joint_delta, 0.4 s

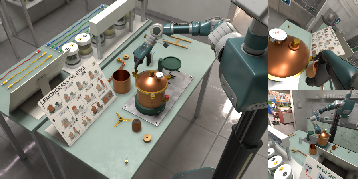R joints -46 51 42 98 90 -58 -51, 310 -503 222, 0 0 -100, 91 41 0, 45, tips 15 7 124, 12 89 125, 6 44 74, -10 40 66, -21 39 60. Torso joints 895. Base. Camera 575 616 1250, -13 -67 -73, -98 20 -1

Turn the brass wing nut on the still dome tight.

R503501480532476512538496t500500500i504492500m500499500r500500500l500500500 B500500500
